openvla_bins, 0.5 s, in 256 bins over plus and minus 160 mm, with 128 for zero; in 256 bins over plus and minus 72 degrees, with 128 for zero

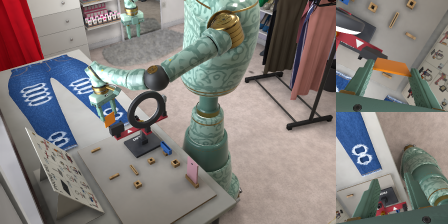R -183 -412 1654, 3 79 61, 89 -30 35, 41. L -261 12 1352, 13 83 54, -63 49 -60, 58. Base. Camera 1144, -2 -79 -61

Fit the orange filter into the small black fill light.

128 128 128 128 128 128 94 135 111 164 129 148 143 125 128 128 128
